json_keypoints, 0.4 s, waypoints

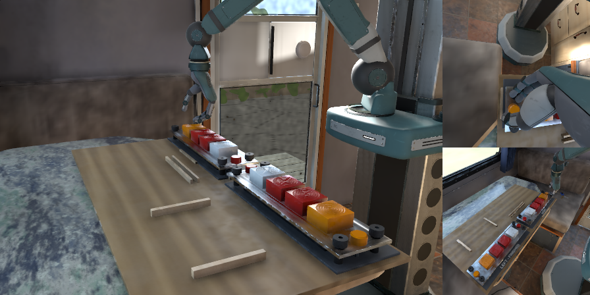R 497 -292 407, 46 -39 -80, -61 52 -60, 32, tips 15 23 124, 24 71 125, 6 71 125. Base. Camera 941 862 681, -41 -86 -30, -90 43 0
{"arm": {"points": [441.7, -245.7, 503.1, 512.8, -305.9, 423.0, 481.0, -279.0, 391.5], "thumb": [15.5, 23.4, 124.1], "index": [23.7, 70.7, 125.4], "middle": [6.2, 70.6, 125.2]}, "base": [0.0, 0.0, 0.000]}

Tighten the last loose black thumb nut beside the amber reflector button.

{"arm": {"points": [445.6, -247.1, 485.1, 516.5, -307.9, 405.2, 484.5, -280.4, 373.4], "thumb": [15.6, 23.8, 124.0], "index": [23.6, 71.1, 125.3], "middle": [6.0, 70.7, 124.8]}, "base": [0.0, 0.0, 0.001]}
